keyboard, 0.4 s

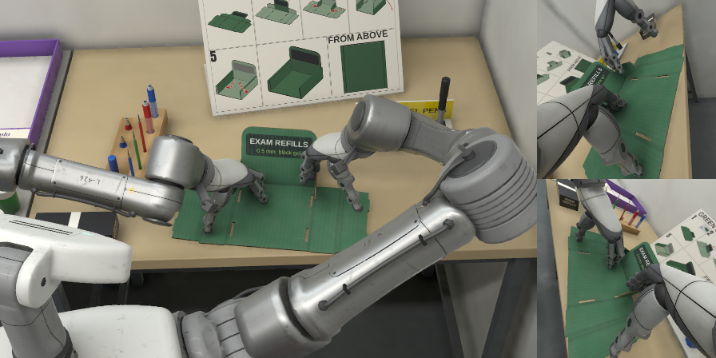R 80 1041 1026, 7 100 -6, -65 9 75, 104, tips 9 -10 133, 25 112 135, 6 112 135, -12 117 130. L -95 1091 1024, -2 100 6, -75 2 -66, 104, tips 9 9 133, 25 -113 135, 6 -115 135, -11 -113 131. Base. Camera 1107, -2 70 71, 100 3 0

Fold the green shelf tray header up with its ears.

R> a1 f1 s4 ring 0 -3 0 L> f3 l1 x14 middle 1 1 0
